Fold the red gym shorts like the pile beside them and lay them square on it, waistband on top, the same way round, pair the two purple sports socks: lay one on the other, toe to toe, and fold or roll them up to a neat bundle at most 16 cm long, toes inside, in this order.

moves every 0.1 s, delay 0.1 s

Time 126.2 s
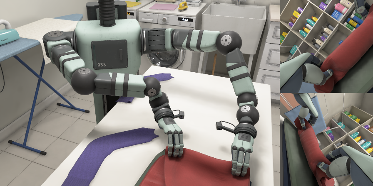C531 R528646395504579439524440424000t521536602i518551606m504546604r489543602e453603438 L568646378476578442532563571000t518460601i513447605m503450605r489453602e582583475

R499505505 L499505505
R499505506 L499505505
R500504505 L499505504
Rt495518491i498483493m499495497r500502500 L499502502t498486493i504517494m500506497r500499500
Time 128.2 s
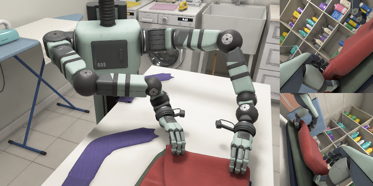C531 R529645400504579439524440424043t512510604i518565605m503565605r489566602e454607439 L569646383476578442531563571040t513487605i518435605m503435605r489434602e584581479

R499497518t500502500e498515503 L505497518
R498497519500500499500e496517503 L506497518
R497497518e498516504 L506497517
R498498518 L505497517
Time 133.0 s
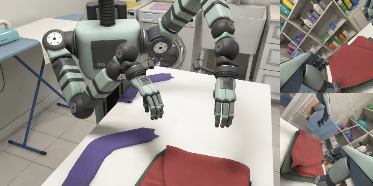C531 R509615407511597480549478416053t512506604i518572605m503572605r490573602e446635448 L555611396497599488516512598053t512494605i518428605m503428605r490427602e557534489

R489489497504497501500e507495500 L485486499506497498500
R490491498503497502500e508496501 L485488499505498498500
R494495499 L491493500
hold
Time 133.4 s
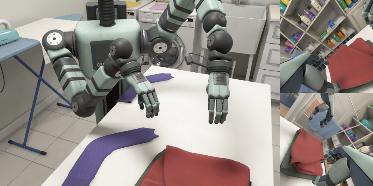C531 R505612406509598485553482417054t512506604i518573605m503573605r490573602e448634448 L550607395499600495514505599054t512494605i518427605m503427605r490427602e551531488

R499499501500500500500
hold
hold
B500500505
B500500513
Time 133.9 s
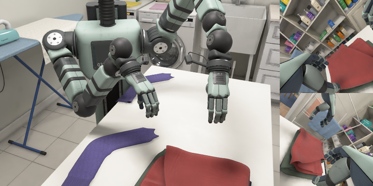C531 R505612406509598485553482417054t512506604i518573605m503573605r490573602e448634448 L550607395499600495514505599054t512494605i518427605m503427605r490427602e551531488

B500500523
B500500533
B500500542
B500500550
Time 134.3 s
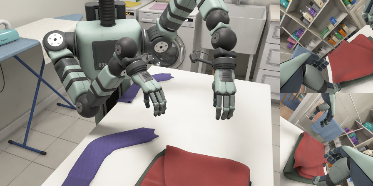C531 R514612409510598486559482421054t512506604i518573605m503573605r490573602e455634447 L559607402500600495506505600054t512494605i518427605m503427605r490427602e554531496

R499499501 B500500557
B500500564
B500500571
B500500576
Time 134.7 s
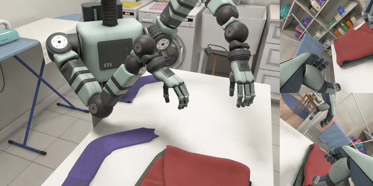C531 R533612419513598488572482433054t512506604i518573605m503573605r490573602e470634446 L579607420501600495489505599054t512494605i518427605m503427605r490427602e558531513

B500500579
B500500582
B500500583
B500500584
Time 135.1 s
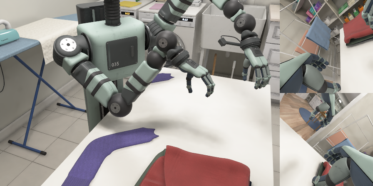C531 R556612438515598491585483451054t512506604i518573605m503573605r490573602e488634450 L600607450502600495466505594054t512494605i518427605m503427605r490427602e558531535

B500500584
B500500582
B500500579
B500500574
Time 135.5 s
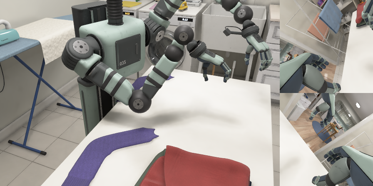C531 R574612463517598495595482473054t512506604i518573605m503573605r490573602e505634457 L614607484503600496444505583054t512494605i518427605m503427605r490427602e553531557

B500500569
B500500563
B500500556
B500500548
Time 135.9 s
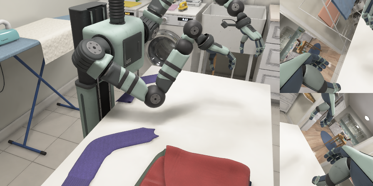C531 R584612485517598498598482492054t512506604i518573605m503573605r490573602e517634466 L619607515504600496429505570054t512494605i518427605m503427605r490427602e545531573

B500500540
B500500531
B500500521
B500500511
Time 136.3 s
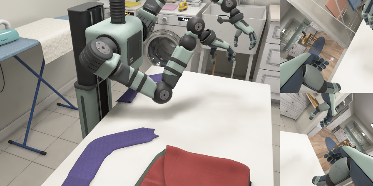C531 R588612499518598500598482503054t512506604i518573605m503573605r490573602e522634471 L619607531504600497422505562054t512494605i518427605m503427605r490427602e540531580

B497501504
B489503500
B478506499
B466509500
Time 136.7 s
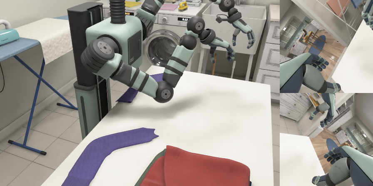C531 R587613501517599501598483504054t512506604i518573605m503573605r490573602e519634474 L618608534504600497421505561054t512494605i518427605m503427605r490427602e536531583

B455511500
B447513500
B441515500
B437516500
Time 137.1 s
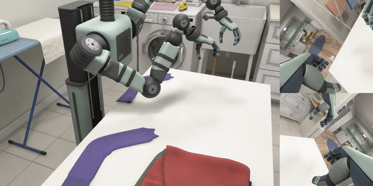C531 R572612512518598500598482504054t512506604i518573605m503573605r490573602e507633483 L603607545504600497421505561054t512494605i518427605m503427605r490427602e524531593

B435517500
B436517500
B438516500
B443514500
